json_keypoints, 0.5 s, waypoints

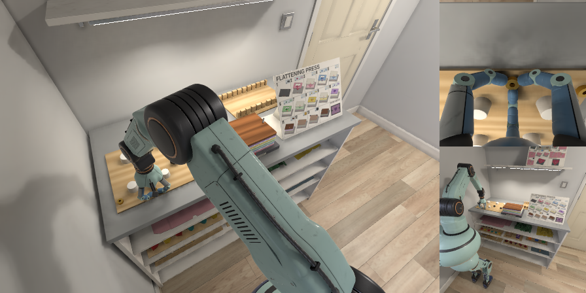R 533 204 867, 1 0 -100, 47 88 1, 19, tips 0 -18 132, 15 9 133, -15 9 133. Base. Head -27 46. Camera 41 174 1561, 62 -31 -72, -45 -89 0
{"arm": {"points": [532.1, 203.8, 987.3, 523.8, 187.1, 867.1, 542.3, 221.7, 867.4], "thumb": [0.0, -18.0, 132.3], "index": [15.0, 8.8, 132.5], "middle": [-14.9, 8.9, 132.6]}, "base": [0.0, 0.0, 0.000], "head": [-0.469, 0.806]}

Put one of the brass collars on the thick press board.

{"arm": {"points": [531.0, 203.5, 992.4, 526.6, 194.4, 872.3, 536.8, 213.6, 872.5], "thumb": [0.0, -13.8, 129.7], "index": [8.0, 4.6, 127.9], "middle": [-7.8, 4.5, 128.0]}, "base": [0.2, -0.2, 0.000], "head": [-0.469, 0.808]}
